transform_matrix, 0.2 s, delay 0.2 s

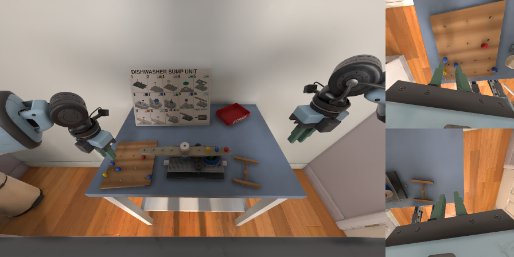R 448 -342 163, 0 0 -100, 11 -99 0, 21. L 437 312 80, 0 0 -100, -32 -95 1, 28. Base. Head 0 46. Camera 177 0 490, 69 0 -72, 0 -100 0
right matrix: 0.994 0.110 -0.002 0.448 0.110 -0.994 0.001 -0.342 -0.002 -0.001 -1.000 0.163; gripper: 0.021
left matrix: 0.946 -0.325 -0.005 0.437 -0.325 -0.946 -0.005 0.312 -0.003 0.006 -1.000 0.080; gripper: 0.028
base: 0.000 0.000 0.000
head: 0.001 0.803

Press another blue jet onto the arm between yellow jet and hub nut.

right matrix: 0.994 0.110 -0.002 0.448 0.110 -0.994 0.001 -0.342 -0.002 -0.001 -1.000 0.162
left matrix: 0.946 -0.324 -0.004 0.437 -0.324 -0.946 -0.001 0.327 -0.003 0.002 -1.000 0.058
head: 0.000 0.802
